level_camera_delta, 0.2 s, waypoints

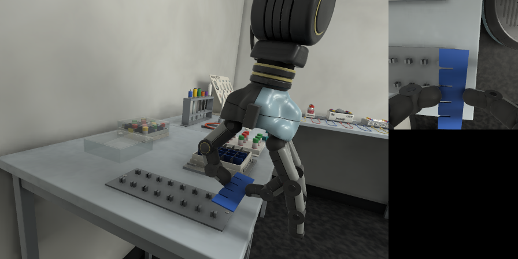R 91 176 335, -11 99 7, 87 13 -48, 27, tips 0 -27 158, 30 100 173, 0 23 160, -30 100 174. Camera 235, 2 23 97, 100 -9 0

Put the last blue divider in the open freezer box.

R500493500500500500485t500503499i500500500m500495498r500500500
